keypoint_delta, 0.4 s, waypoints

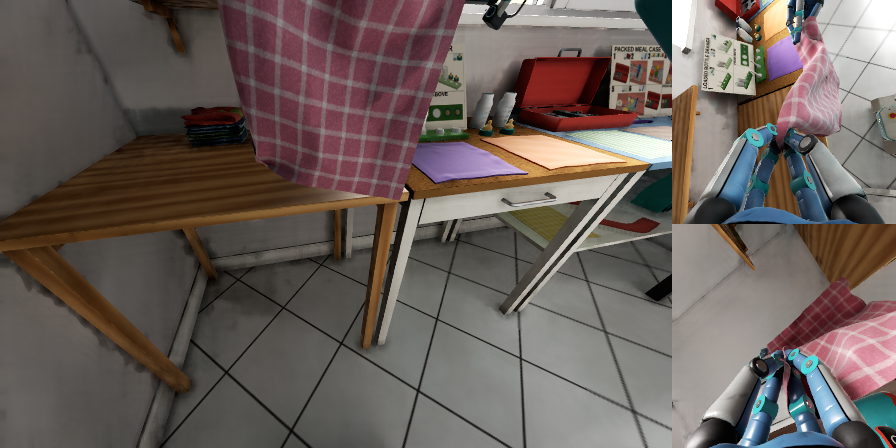R 100 -84 358, -99 3 15, -14 20 -97, 0, tips 0 -6 126, 7 0 125, 0 7 128, -6 0 128. L -121 -189 315, 53 70 48, 65 2 -76, 0, tips 0 6 126, 8 0 123, 0 -8 125, -6 0 128. Base. Head -11 37. Camera 996, 0 61 80, 100 0 0

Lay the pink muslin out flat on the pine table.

R488480497505530507505534508t500520488i475500483m500469482r531500481 L482530496506493505494500506t500479487i479500486m500526483r529500482
